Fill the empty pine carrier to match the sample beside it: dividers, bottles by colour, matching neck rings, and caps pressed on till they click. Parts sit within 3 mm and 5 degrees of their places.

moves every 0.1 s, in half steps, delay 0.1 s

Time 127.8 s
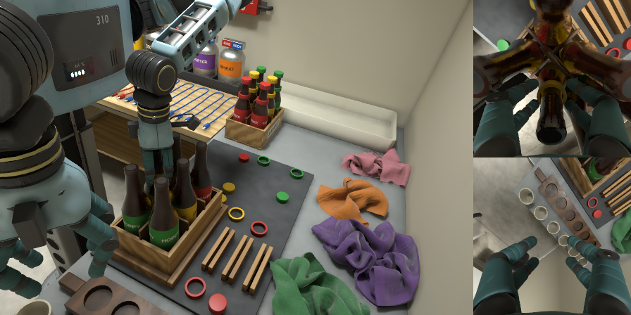C535 R462573299500600500590500543043t519471631i519530631m481530631r481471631e388537295 L468603377499600499535500406041t519529631i519471631m481471631r481529631e499517441

Lt499500500
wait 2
L498478502
L500452502500498500500
L505414503500494500500e492462524
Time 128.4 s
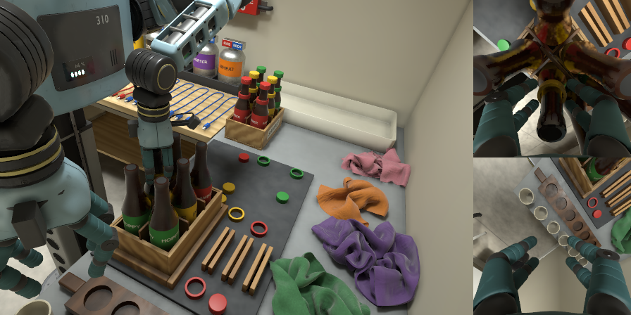C535 R462573299500600500590500543043t519471631i519530631m481530631r481471631e388537295 L469601377499600499535500406041t518529631i519471631m481471631r481529631e499516441

L515388504500492500500t500501500m500499500
L539378504500490500500
L565384503502488500500
L600412504502488500500
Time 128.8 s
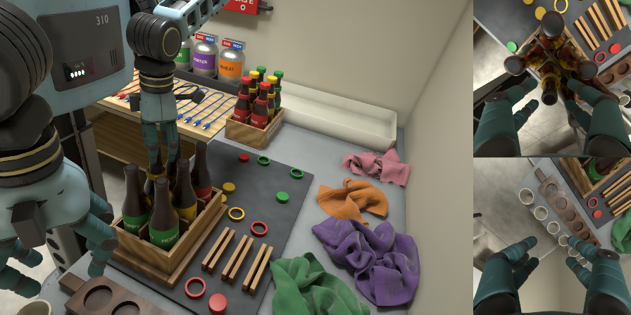C535 R462573299500600500590500543043t519471631i519530631m481530631r481471631e388537295 L473584377499600499540500408042t518530631i519471631m481471631r481529631e499509447

L624446504502488500500
L640482503500488500500
L647506504500488500500
L649522506500486498500
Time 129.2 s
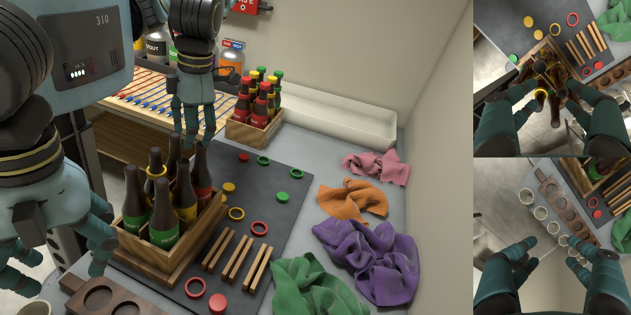C535 R462573299500600500590500543043t519471631i519530631m481530631r481471631e388537295 L493578377498600499545500411042t518530631i519471631m481470631r481529631e502511453

L649532506502486498500
L645544504501486496500
L639560505500488498500
L624582504499488496500
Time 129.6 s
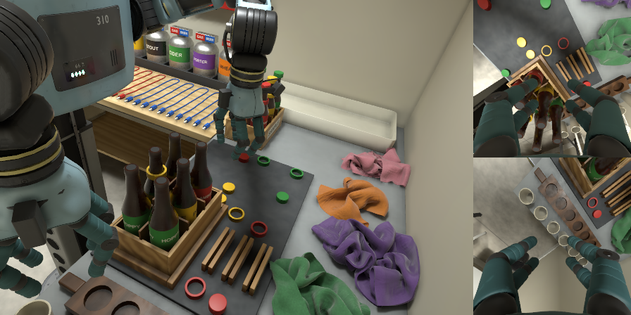C535 R462573299500600500590500543043t519471631i519530631m481530631r481471631e388537295 L515583377498600500552501414042t518530631i519471631m481470631r481529631e505518452

L609604506499488496500
L582622505499488496500e509568470
L558638505499488496500e507572468
L533646503499488496500
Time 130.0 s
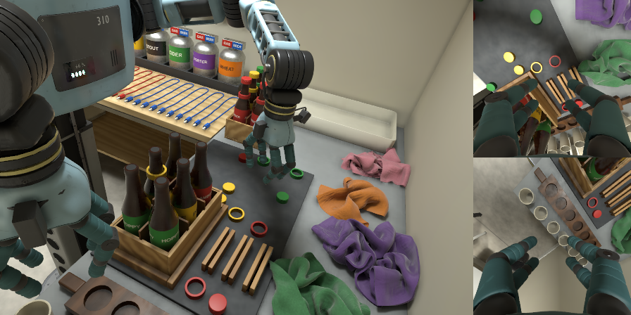C535 R462573299500600500590500543043t519471631i519530631m481530631r481471631e388537295 L530600377498600500557501418042t518530631i519471631m481470631r481529631e507529448

L517650503499486496500
L505652503500486498500
L501648504500488498500
L499626504498490498500
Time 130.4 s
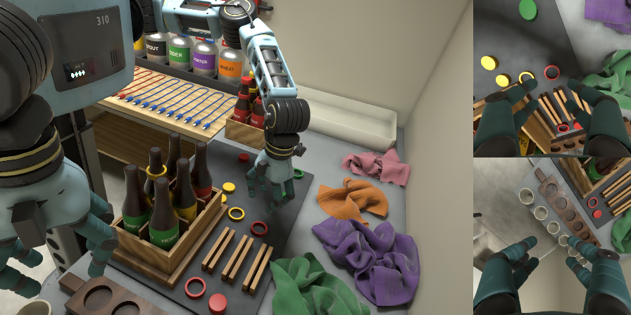C535 R462573299500600500590500543043t519471631i519530631m481530631r481471631e388537295 L532623377499600501563501422042t518530631i519471631m481470631r481529631e507541444

L499600504
L496562503
L496534503
L496514503500498498500
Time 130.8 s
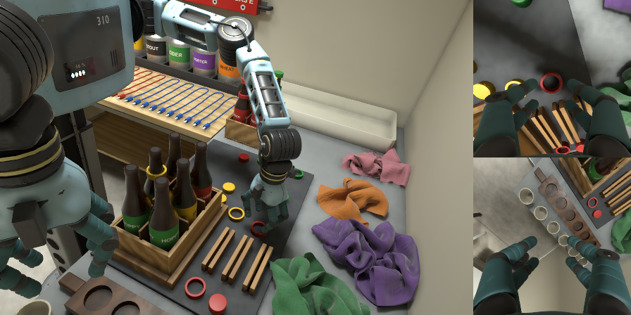C535 R462573299500600500590500543043t519471631i519530631m481530631r481471631e388537295 L532636377499600500565501424042t518530631i519471631m481470631r481529631e505548442

hold
hold
hold
L501508504
L501518504
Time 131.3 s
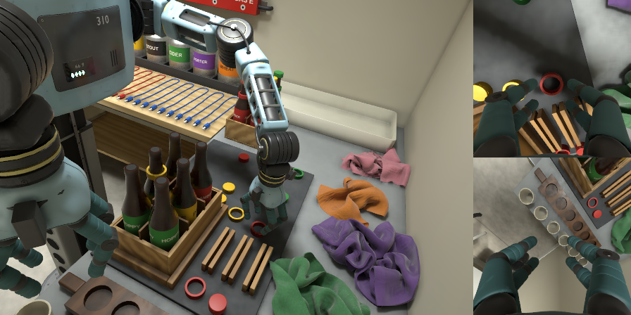C535 R462573299500600500590500543043t519471631i519530631m481530631r481471631e388537295 L532636377500600500565500424042t518530631i519471631m481470631r481529631e505549441

L501530504
L499538504t500495500i500505500m500505500r500495500
L499536504
L498532502t500495500i500505500m500505500
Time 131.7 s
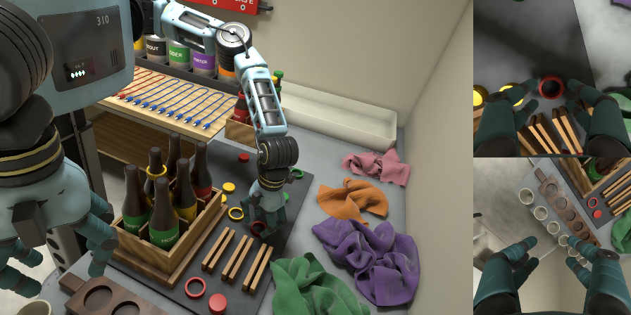C535 R462573299500600500590500543043t519471631i519530631m481530631r481471631e388537295 L532641377499600500565501424038t518528631i519473631m481472631r481527631e504552440

L498520502t500495500i500505500m500505500r500495500
L498512502t500495500i500505500m500505500r500495500
Lt500495500i500505500m500505500
Lt500497500i500502500m500505500r500495500
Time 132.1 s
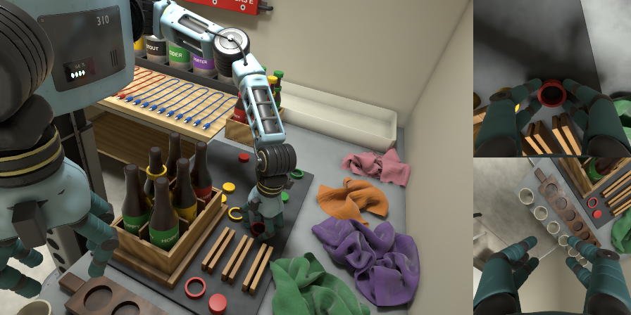C535 R462573299500600500590500543043t519471631i519530631m481530631r481471631e388537295 L532644377500600500565500424028t518522631i519478631m481477631r481522631e503554439

Lt500497499i500505499m500505499r500496499
Lt500493498i500511497m500511497r500490497
Lt500489496i500517494m500517494r500484494
Li500517494
L498498502
L498480502500502498500m500516494
L498456502
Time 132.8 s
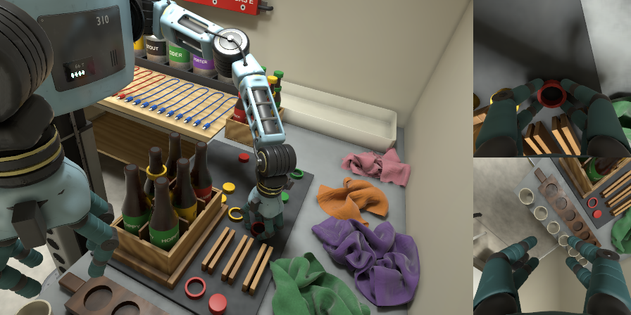C535 R462573299500600500590500543043t519471631i519530631m481530631r481471631e388537295 L532644377500600500565500424023t519520631i519480631m481479631r481520631e504554439

L499418504500506500500
L499388504500510500500
L499366504500512500500
L496356503500512500500e510418525
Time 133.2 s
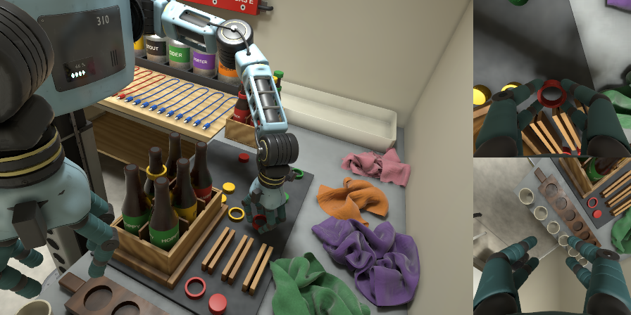C535 R462573299500600500590500543043t519471631i519530631m481530631r481471631e388537295 L532633377501600500563500422023t519520631i519480631m481479631r481520631e506544443

L494352503500514502500e504418524
L491352506500514502500e500420522
L479354510500514502500
L464358514500514502500
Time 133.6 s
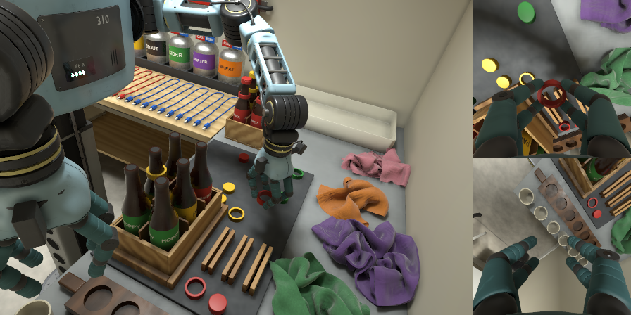C535 R462573299500600500590500543043t519471631i519530631m481530631r481471631e388537295 L532611377501600500557499418023t519520631i519480631m481479631r481520631e507531448

L439368520500514502500
L417382526500514502500
L396406532502514502500
L378426536502514502500
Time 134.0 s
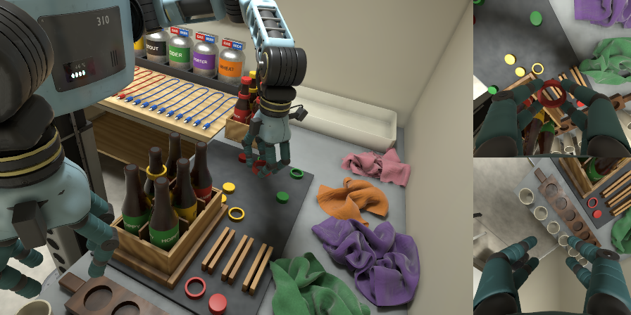C535 R462573299500600500590500543043t519471631i519530631m481530631r481471631e388537295 L523591380501600499551499414023t519520631i519480631m481479631r481520631e506520455

L367446538502514502500
L361458541502514502500e486452535
L359468542502514502500e485456529
L359474544500514502500e483460521
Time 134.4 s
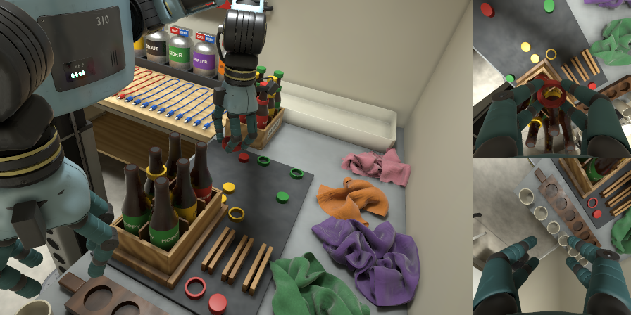C535 R462573299500600500590500543043t519471631i519530631m481530631r481471631e388537295 L503582385501600499545499411023t519520631i519480631m481479631r481520631e504512461

L361482543500514502500e482466511
L371490540500512502500
L398506531502510502500
L431518522
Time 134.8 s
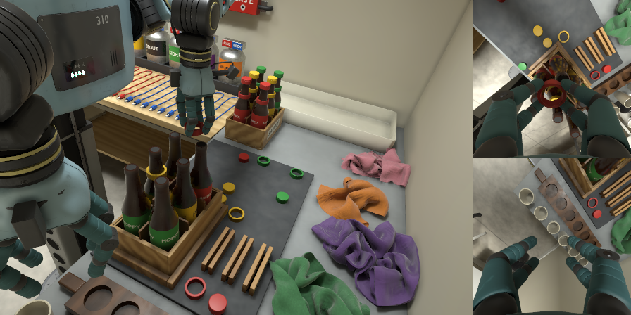C535 R462573299500600500590500543043t519471631i519530631m481530631r481471631e388537295 L483580391502600499538499408023t519520631i519480631m481479631r481520631e501507463

L462520514501504504500
hold
hold
hold
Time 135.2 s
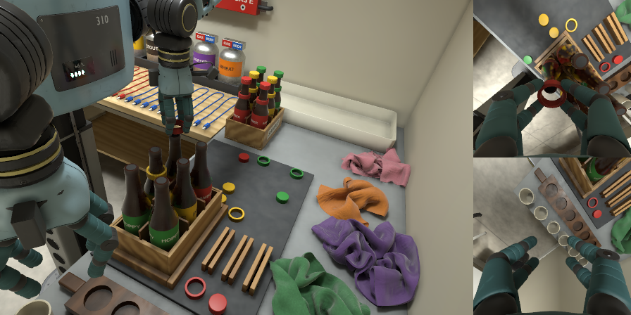C535 R462573299500600500590500543043t519471631i519530631m481530631r481471631e388537295 L476582392500600500536499407023t519520631i519480631m481479631r481520631e501507463

hold
hold
L498504502502500502500
L501512504
L501524504503500504500
